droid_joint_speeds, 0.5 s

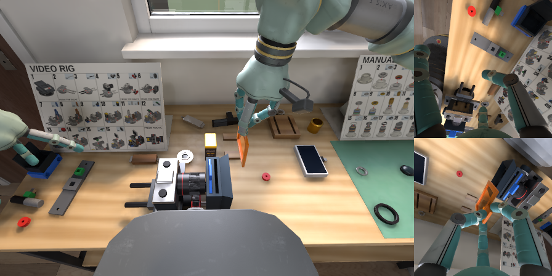R joints 101 32 -76 116 -115 123 137, 403 -99 266, 0 7 -100, 4 100 7, 16, tips 0 0 144, 22 12 148, -21 12 148. L joints 118 79 -108 123 -120 117 55, 356 399 191, 0 0 -100, 64 77 0, 120, tips 0 6 145, 86 -49 137, -86 -49 138. Torso joints 295. Base. Head -1 49. Camera 103 0 566, 65 -1 -76, -2 -100 0

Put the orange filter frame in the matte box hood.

[-0.06, -0.31, 0.15, 0.20, 0.00, -0.01, 0.52, 0.99, 0.000, 0.000, 0.000, 0.000, 0.000, 0.000, 0.000, 0.000, 0.000, 0.00, -0.01, 0.00, 0.00, 0.00, 0.00, 0.01, 0.16, 0.000, 0.000, 0.000, 0.000, 0.000, 0.000, 0.000, 0.000, 0.000, 0.000, 0.000, 0.000, 0.000, 0.00, 0.00]
